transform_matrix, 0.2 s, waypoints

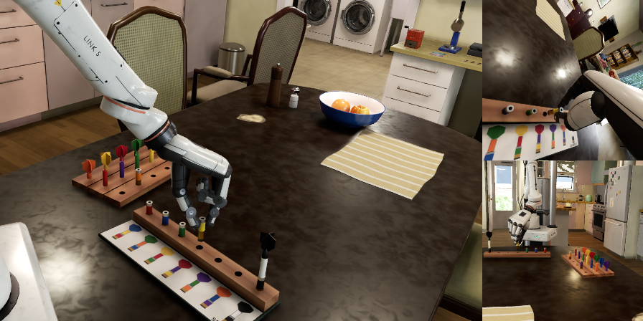R 504 70 107, -1 -26 -97, 99 -16 4, 0, tips 22 51 177, 23 81 178, 9 64 89, -14 61 79, -31 60 72. Camera 102 -638 659, 50 74 -45, 85 -51 11
matrix: 0.169 0.986 -0.007 0.504 0.952 -0.165 -0.258 0.070 -0.255 0.037 -0.966 0.107; gripper: 0.000; thumb: 0.022 0.051 0.177; index: 0.023 0.081 0.178; middle: 0.009 0.064 0.089; ring: -0.014 0.061 0.079; little: -0.031 0.060 0.072

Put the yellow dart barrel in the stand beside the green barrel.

matrix: 0.169 0.986 -0.007 0.504 0.952 -0.165 -0.258 0.071 -0.255 0.037 -0.966 0.106; thumb: 0.023 0.058 0.174; index: 0.024 0.073 0.176; ring: -0.015 0.061 0.080; little: -0.030 0.059 0.073
